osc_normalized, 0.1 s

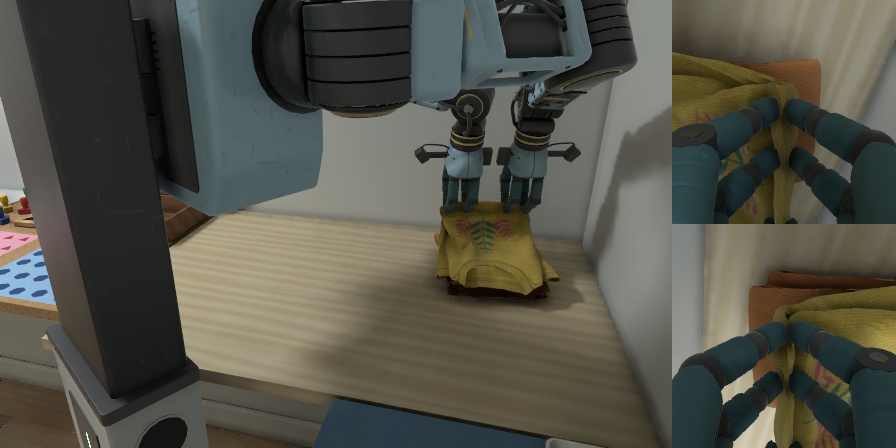R 628 -115 133, 20 20 -96, -68 -68 -28, 0, tips 19 -5 131, 19 11 133, -19 10 132, -19 -7 131. L 548 -34 132, 20 20 -96, 67 68 28, 0, tips 19 7 131, 19 -9 132, -19 -9 131, -19 10 132. Base. Camera -239 -548 465, 62 69 -38, 74 -67 -2

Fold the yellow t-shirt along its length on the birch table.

[-0.006, -0.008, 0.030, -0.006, 0.010, 0.000, 1.00, 0.000, 0.000, 0.000, 0.000, 0.000, 0.000, 0.000, 0.000, 0.000, 0.000, 0.000, 0.000, -0.005, -0.009, 0.031, -0.006, 0.006, 0.001, 1.00, 0.000, 0.000, 0.000, 0.000, 0.000, 0.000, 0.000, 0.000, 0.000, 0.000, 0.000, 0.000, 0.000, 0.000, 0.000]
